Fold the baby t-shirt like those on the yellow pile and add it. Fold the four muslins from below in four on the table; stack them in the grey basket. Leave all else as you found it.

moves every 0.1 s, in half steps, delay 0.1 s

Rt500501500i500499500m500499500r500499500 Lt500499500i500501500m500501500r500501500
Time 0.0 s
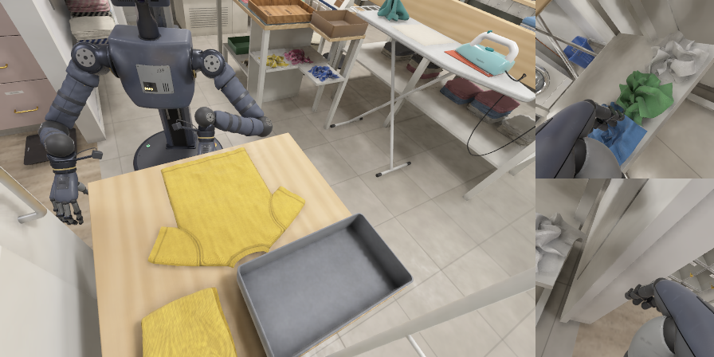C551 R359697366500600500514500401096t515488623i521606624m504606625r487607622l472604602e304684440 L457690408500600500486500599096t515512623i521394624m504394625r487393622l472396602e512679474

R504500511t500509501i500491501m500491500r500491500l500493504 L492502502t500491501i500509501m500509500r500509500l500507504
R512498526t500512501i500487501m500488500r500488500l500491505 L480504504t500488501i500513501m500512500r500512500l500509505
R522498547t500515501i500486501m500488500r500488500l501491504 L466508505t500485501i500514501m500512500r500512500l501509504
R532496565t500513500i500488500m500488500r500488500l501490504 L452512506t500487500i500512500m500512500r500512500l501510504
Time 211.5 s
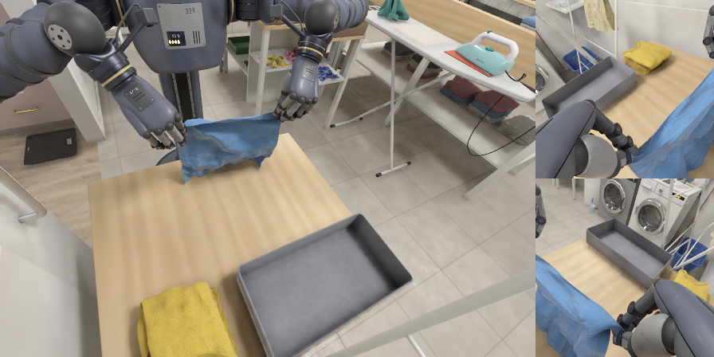C551 R462590349519593530572508431000t514539625i522549625m505553627r488547622l473549609e362578360 L515590376465594504488492599000t513457624i522453625m508449626r487453622l473452609e569555470

R526538448505498505500 L526538448504502501500e490514461
R526538448 L526540448504502501500
R526540450503500504500 L524540450504500499500
R524542450503500504500 L525540452504500499500
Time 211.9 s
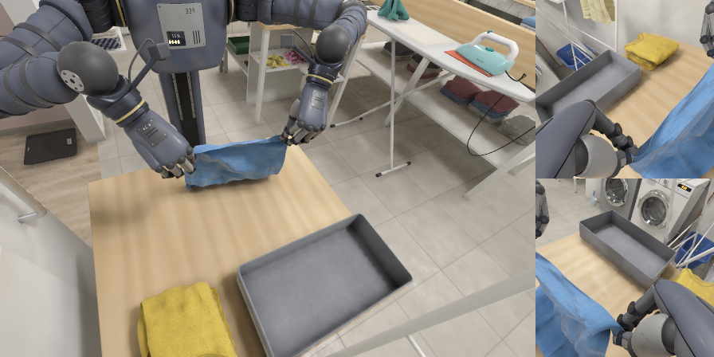C551 R468598338515593533573512433000t514539625i522549625m505553627r488547622l473549609e369581358 L521598365464593508490488599000t513457624i522453625m508449626r487453622l473452609e567558461

R523542452 L523542452504500499500
R523544452500498502500 L523544452
R523544454500498502500 L523546454502500500500
R523546454502500502500 L523546454502502502500
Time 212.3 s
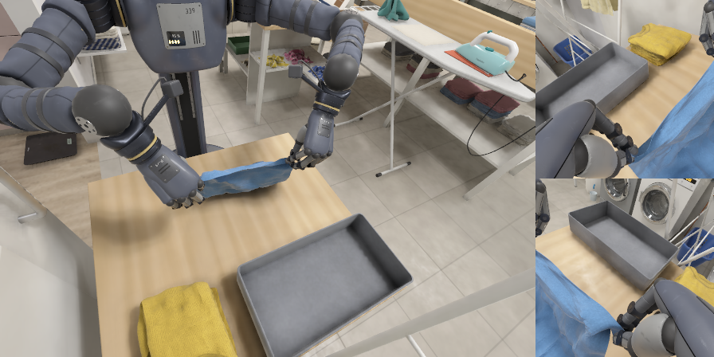C551 R473607328513593535574515434000t514539625i522549625m505553627r488547622l473549609e377583358 L526607355464593511491485598000t513457624i522453625m508449626r487453622l473452609e563562452

R522548457 L522548457
R519548461 L519548461
R514540471498500500500 L514540471500498498500e485510475
R510528480e516502501 L510526480e488506482
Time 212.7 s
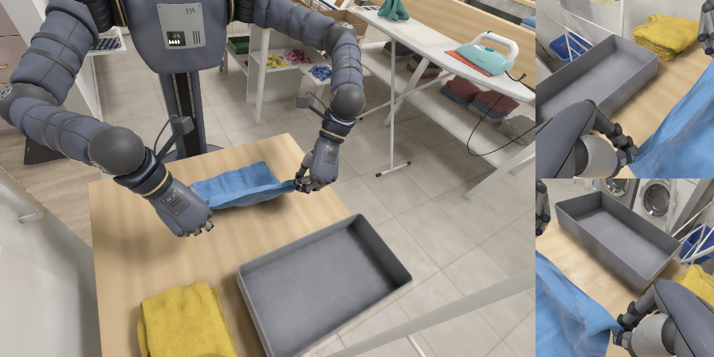C551 R477618319512592537573517434000t514539625i522549625m505553627r488547622l473549609e385586358 L530618346464592512492484598000t513457624i522453625m508449626r487453622l473452609e559568444

R504512491 L506510491e494502491
Le498504498
hold
hold
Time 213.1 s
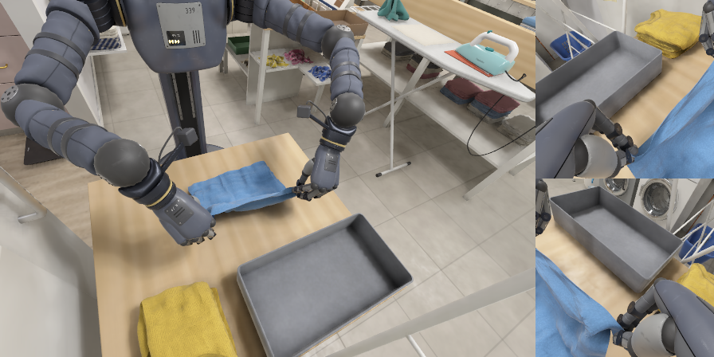C551 R478620317512593536573516434000t514539625i522549625m505553627r488547622l473549609e388586358 L531620344464593512491484598000t513457624i522453625m508449626r487453622l473452609e557569441

hold
hold
R497496505494504501500 L497496507498500498500
R494492511490510500500 L495492513493500497500
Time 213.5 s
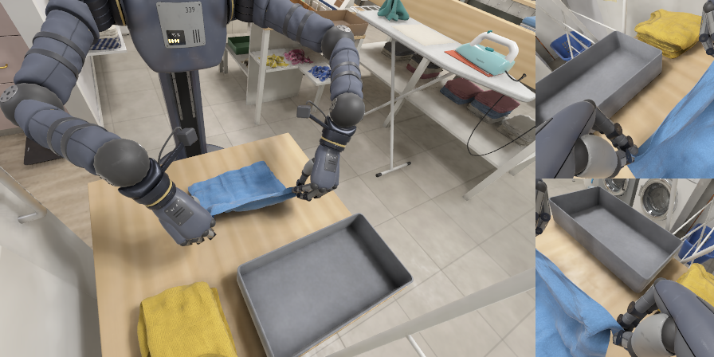C551 R478620317512593536573516434000t514539625i522549625m505553627r488547622l473549609e388586358 L531620344464593512491484598000t513457624i522453625m508449626r487453622l473452609e557569442

R488488523484514501500 L490488522489500494500
R486488529480518502500 L488488529486500493500
R485490534478520502500 L484490532486500491500
R483492536478520502500 L485494534486500491500e520490539
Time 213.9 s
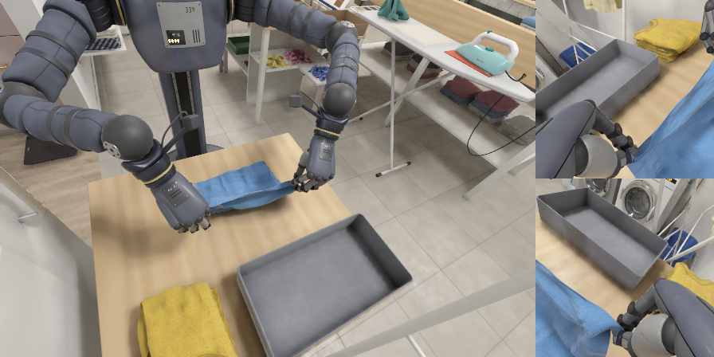C551 R476618322514597522565507424000t514539625i522549625m505553627r488547622l473549609e380586358 L529618348469595503491493599000t513457624i522453625m508449626r487453622l473452609e561568448

R483496538478520504500 L483498534486500493500e521488545
R483500538478520504500 L483500536484500493500
R482504541478520504500 L482502541484502493500
R482502542478520504500 L480502541482502493500
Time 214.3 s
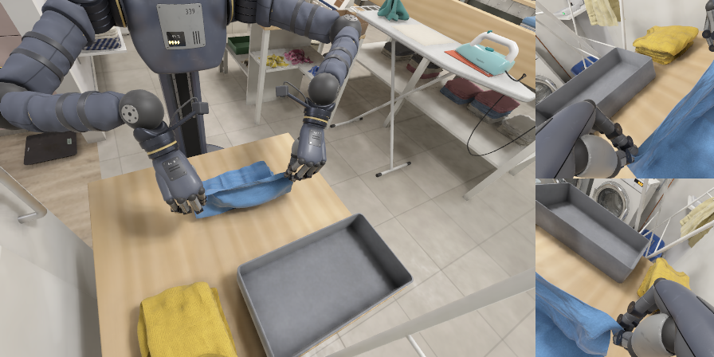C551 R472618329514599503553495415000t514539625i522548625m505553627r488547622l473549609e374588359 L525618356475597493490505599000t513457624i522453625m508449626r487453622l473452609e565567457

R481508547478520504500 L479508545482502493500
R483508544478518504500e503508504 L478508543484502493500
R485508536482514504500m500484491e509506502 L483508534487502495500
R489506525488510502500e506506501 L486506523491502498500
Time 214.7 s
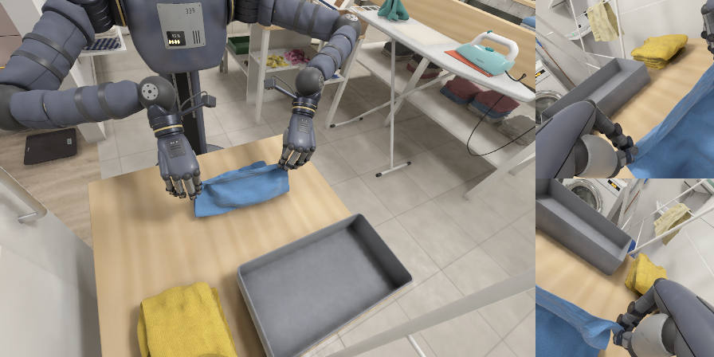C551 R468619338510598485541482410000t513539625i522548625m505553627r488547622l473549609e373590360 L521619364480596481493518598000t513457624i522453624m508449626r487453622l473452609e568569467

R495506513495506503500 L495504513
hold
Rm503484492 L500500500
hold
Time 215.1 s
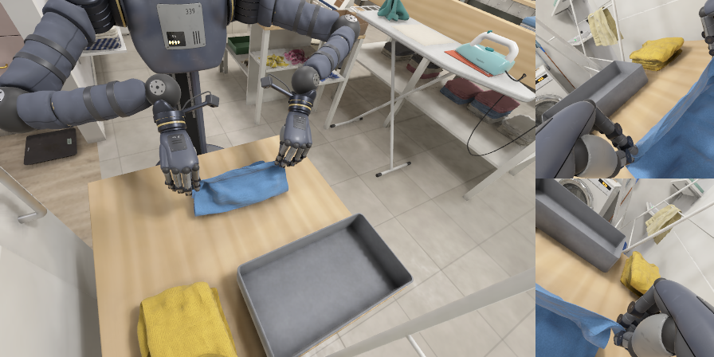C551 R467620340508598481538479410000t512539625i521548625m502553627r488547622l473549609e374591361 L520620367480596479493520598000t513457624i522453624m508449626r487453622l473452609e569570470

hold
hold
hold
R495506507496502499500 L497506507496500499500
R493512514493506497500 L495514513491500498500
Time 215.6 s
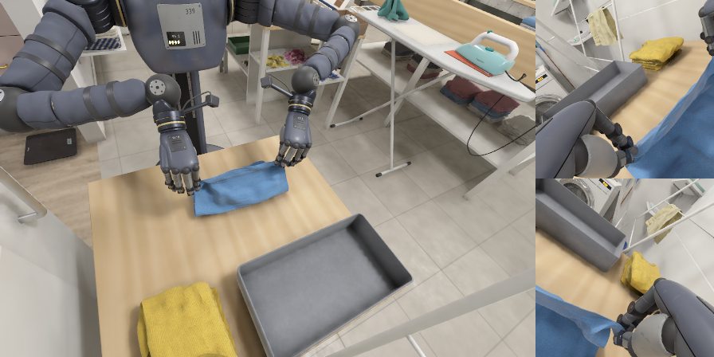C551 R467620340508598481538479410000t513539625i521548625m505553627r488547622l473549609e374591360 L520620367480596479493520598000t513457624i522453624m508449626r487453622l473452609e569570470

R488520523489508496500 L491522524487502497500
R488526529487510495500 L488526529485504495500
R486532531487510495500 L486530531483504495500
R488532529487510497500 L486532529483502497500
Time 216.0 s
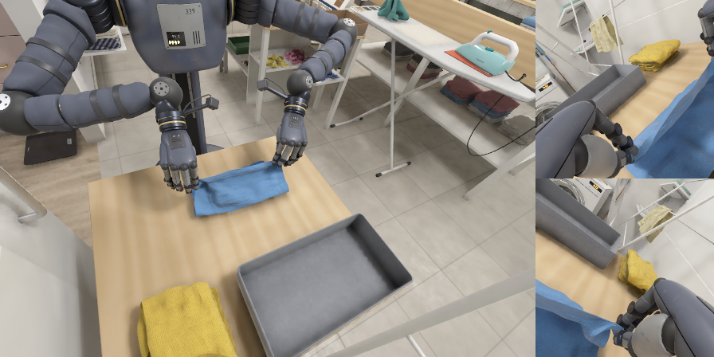C551 R465624344510596473532471410000t513539625i521548625m505553627r488547622l473549609e373595362 L518624371482594471495529596000t513457624i522453624m508448626r487453622l473452609e569575475

R488532529487508497500 L488534529487502497500
R487532527489508496500 L488532529487504497500
R487536525489506496500 L489534527489502496500
R488536523489504498500e499520513 L490534522491502498500
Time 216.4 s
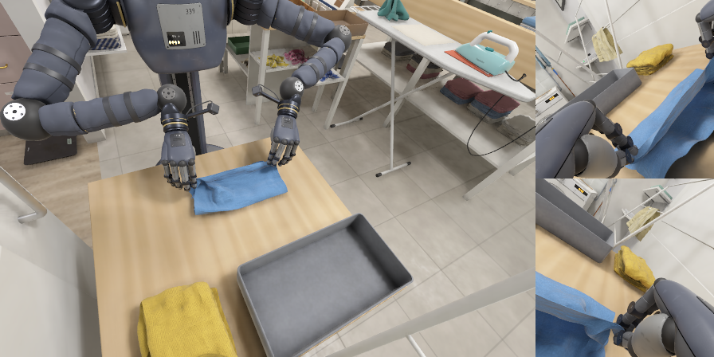C551 R462631350511593464525462411000t513539625i521548625m505553627r488547622l473549609e373602365 L516631376484591461498539592000t513457624i522454624m508448626r487453622l473452609e569583483

R493528516491502498500e500512508 L493530516493500497500
R496520509494502499500 L496522509496500499500
R499512504
R500504502500500500500 L500502500
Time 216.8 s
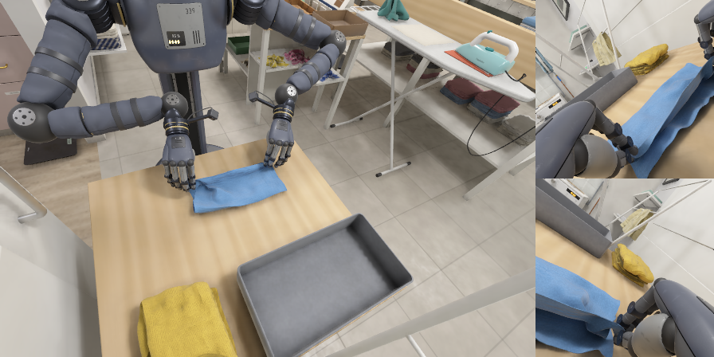C551 R460636353511590458523456413000t513539625i521548625m505553627r488547622l473549609e373605367 L514636380485589457499543590000t513457624i522454624m508448626r487453622l473452609e567588487

hold
hold
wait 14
R496500503t507540478i497480489m500485492r500502500l499501500 L501500504t507463479i497518490m497512493r500498500l499498500
R495500505t505522490i499496498m500497496r499508500l499505500 L500500508t505483491i499502498m496500497r499489501l497491501
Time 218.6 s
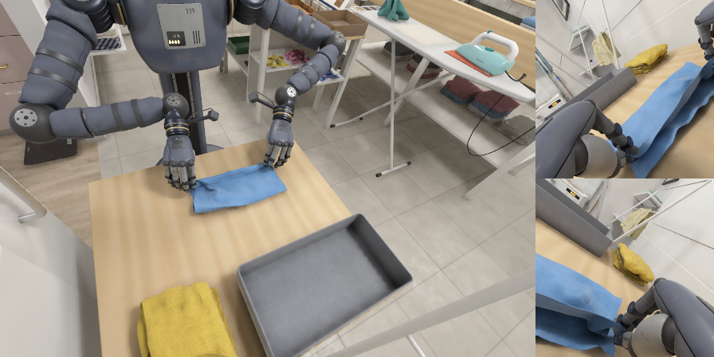C551 R460637353511590458523456413000t513539625i521548625m505553627r488547622l473549609e373605368 L514637380485589457500544590000t513457624i522454624m508448626r487453622l473452609e567588487

R493500506t502496498i500513501m498513500r499518501l499518501 L500500510t503511500i500483502m497487500r499480500l498481501
R493500506t502484500i500519501m496513499r500520500l501517500 L500500510t503523501i500477502m498483501r500479501l499478500
R493500506t503481501i499520500m498515499l501514499 L500500508t504526501i499477500m498484499r501488499l502484499
R493500507t500487501i499512500m499507499l501507499 L498500509t501516500m498490499r501492499
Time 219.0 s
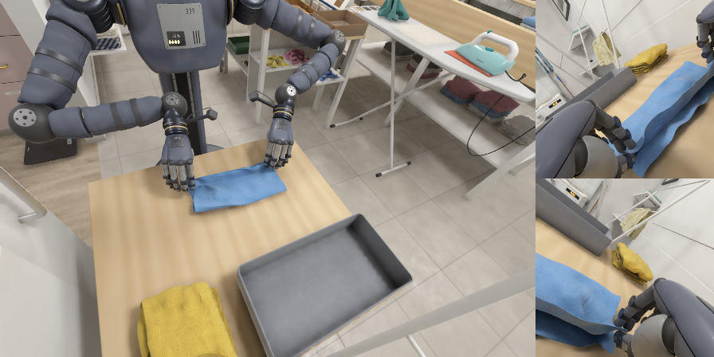C551 R459637354511590457523456413009t515536623i521559626m505563626r487563622l472564610e372606368 L514637382485589457500544590012t515465624i522439626m505437626r487435622l470434610e567588489

R493500507t500496500i500504499l500505500 L498500511t500505500i500495500m499496500l502497499
R493500506r500501500 L500500510t499500500i500499500
R493500506i500499500 L500500508i500501500l500499500
R491498508 L500498510t500499500
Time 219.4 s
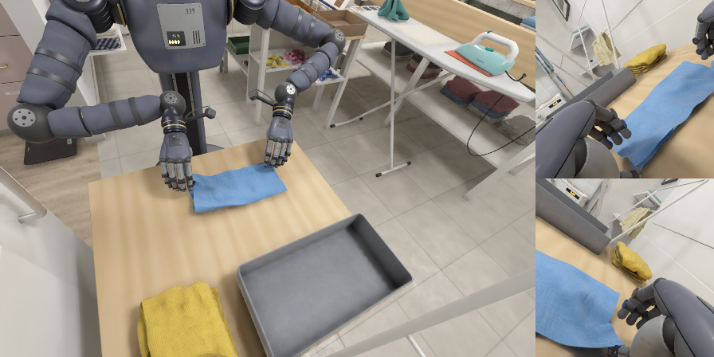C551 R458637356511590458523456413031t515524624i521570625m504570625r487569622l472572609e371606368 L514637384485589457500544590038t515480624i521427625m504427625r487427622l473426609e567588490

R486490509502494498500 L499488515502504500500
R479478508504488497500 L498478519504508499500
R471470508507484496500 L498470519506514499500
R467466507509480496500 L497466515507520496500
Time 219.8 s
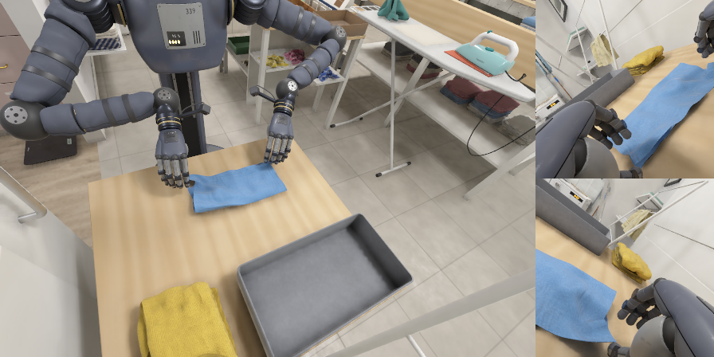C551 R455635357514590459526457414031t515524624i521569625m504570625r487570622l472572609e366604369 L514635387484590458502542591037t515479624i521428625m504427626r487427622l472425609e568585493

R470468502510480498500e431448502 L496466503511524494500e511442485
R473472497508482498500 L492470491511528494500e512438469
R476478495508482498500 L490474482511530492500
R478482494508482500500 L487476476511530492500
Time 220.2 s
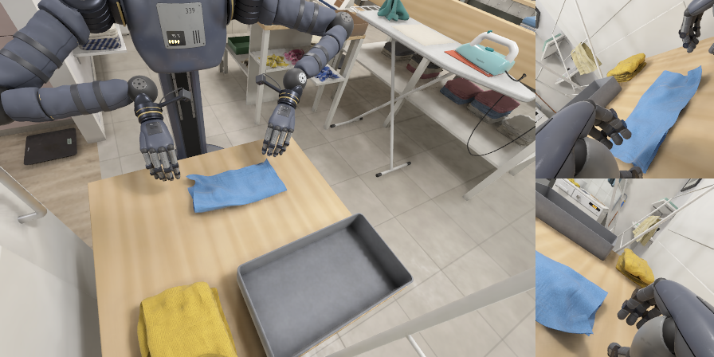C551 R449629358520592467536461415031t515524624i521569625m504570625r487570622l472572609e352594369 L513629389482592466517537591037t515479624i521428625m504427626r488427622l472425609e570573490

R480480494508482500500 L487478474511528492500
R478484494508482498500 L484482473511528492500
R478486494508484498500 L484486473513528491500
R478488492508484498500 L484490471510528490500
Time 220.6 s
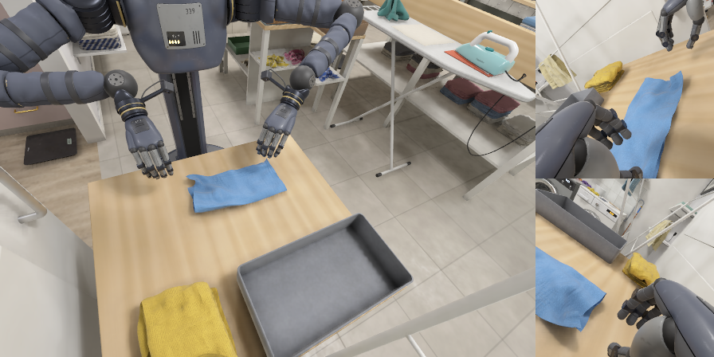C551 R444625357525594476548467419031t515524624i521569625m504570625r487570622l472572609e340585373 L510624383481596479541527587037t515479624i521428625m504427626r488427622l472425609e570560478

R478488492508484500500 L484496471508530490500
R478488494506484501500 L481498469506530491500
R480490494506484501500 L479498468504530491500
R480490494508484500500 L477500466504530489500
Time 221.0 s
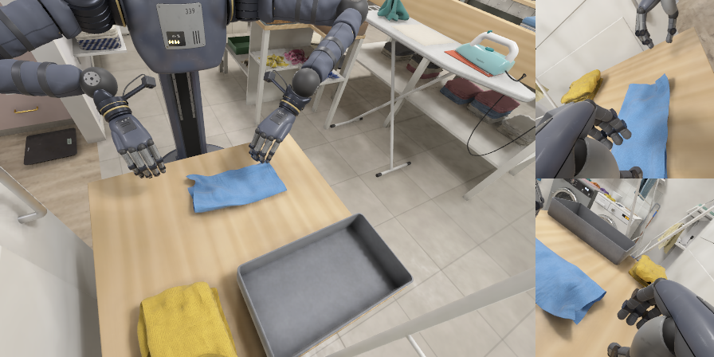C551 R440622356527595484558471424031t515524624i521569625m504570625r487570622l472572609e331578378 L506623377485598489560518578037t515479624i521428625m504427626r488427622l472425609e568556465

R478490494509484502500 L476500462504530489500
R478492492507484503500 L475500460504530489500
R478494494506484501500 L475498458504530489500e468506433
R480494494508486500500 L475500458502528489500e464500434
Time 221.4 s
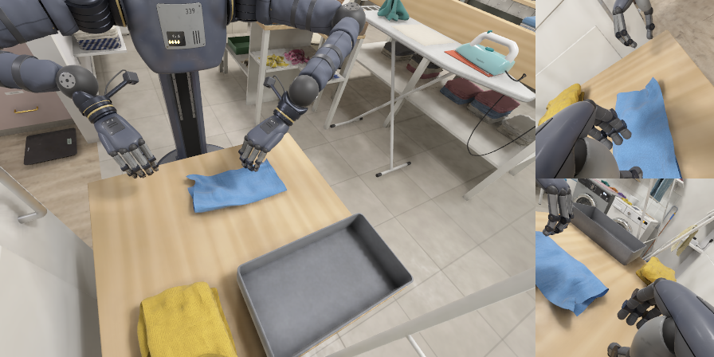C551 R435620355527596493567476430031t515524624i521569625m504570625r487570622l472572609e325572383 L501623369491599495577510563037t515479624i521428625m504427626r488427622l472425609e563559452

R483496495506488501500 L478498464502522491500
R489498496504492499500 L485500475501516496500
R496498499502496500500 L494500489500508498500
L500500498
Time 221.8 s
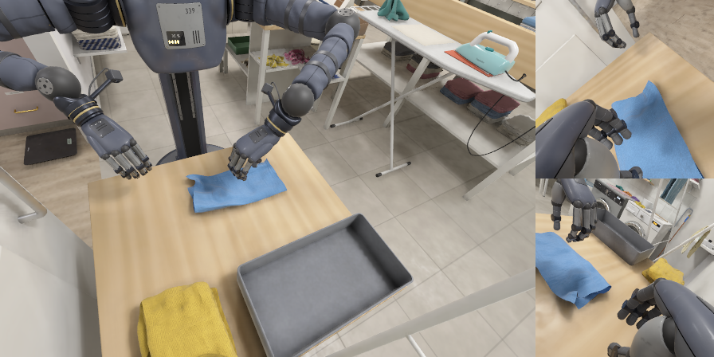C551 R432619354527596499573479435031t515524624i521569625m504570625r487570622l472572609e322569387 L497623362497600498587504549037t515479624i521428625m504427626r488427622l472425609e557559441

L500498500500500500500
hold
L498502500
L493510497
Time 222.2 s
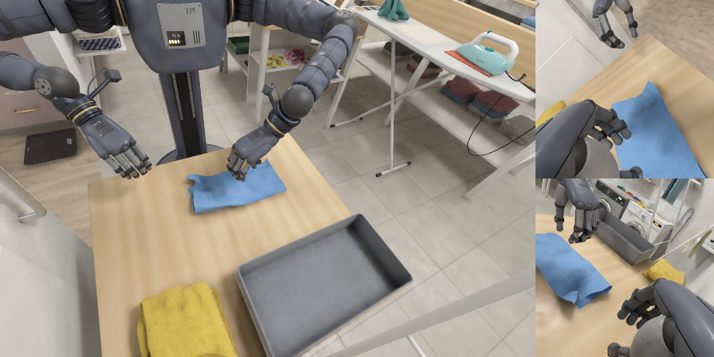C551 R432619354527596500573479435031t515524624i521569625m504570625r487570622l472572609e322569387 L497623361497600498588504548037t515479624i521428625m504427626r488427622l472425609e556560440

L487518495502502498500
L482530491501504496500
L480540490501504496500
L482548493502504498500
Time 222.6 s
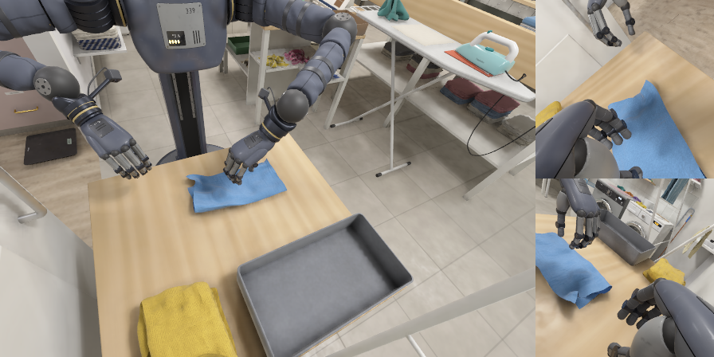C551 R432619354527596500573479435031t515524624i521569625m504570625r487570622l472572609e322569387 L494626360498600499589502546037t515479624i521428625m504427626r488427622l472425609e554561437

L489548498502502498500
L498538498e492514491
L500526500e494508493
L498512500
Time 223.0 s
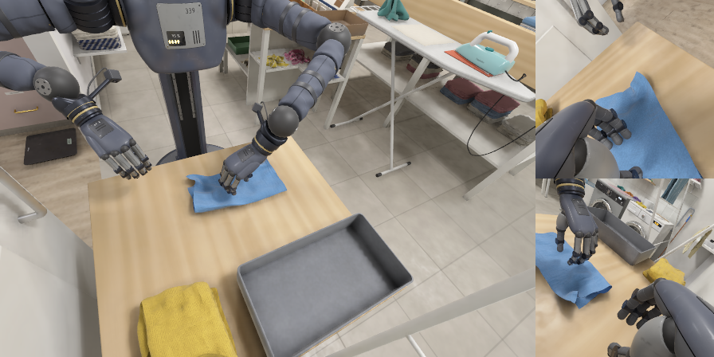C551 R432619354527596500573479435031t515524624i521569625m504570625r487570622l472572609e322569387 L492636359500600500589500545037t515479624i521428625m504427626r488427622l472425609e552566434

hold
hold
L502500500
hold
L500506500
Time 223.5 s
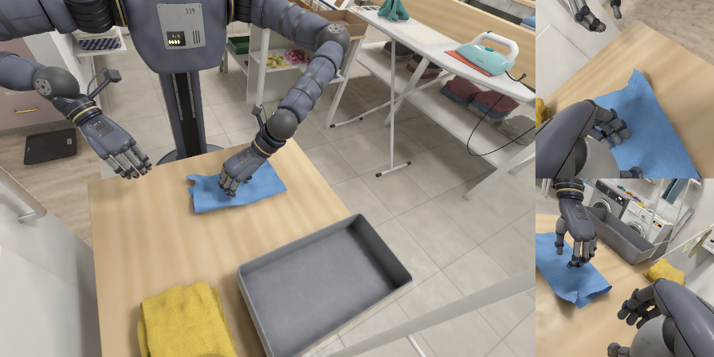C551 R432619354527596500573479435031t515524624i521569625m504570625r487570622l472572609e322569387 L492638359500600500589500545037t515479624i521428625m504427626r488427622l472425609e551566433

L500510500
L500510500
L500510500
L500510500
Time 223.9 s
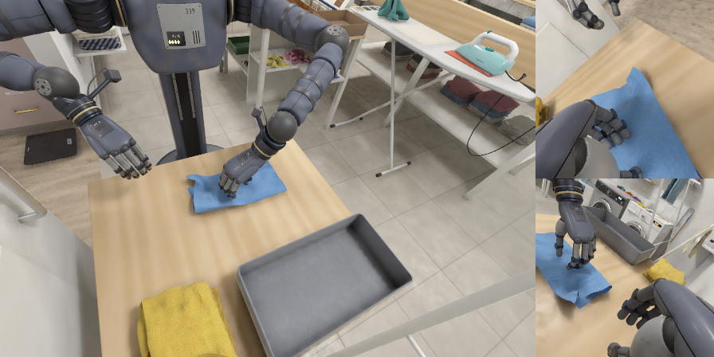C551 R432619354527596500573479435031t515524624i521569625m504570625r487570622l472572609e322569387 L492639359500600500589500545037t515479624i521428625m504427626r488427622l472425609e551567433

L500510500
hold
L500504502
hold
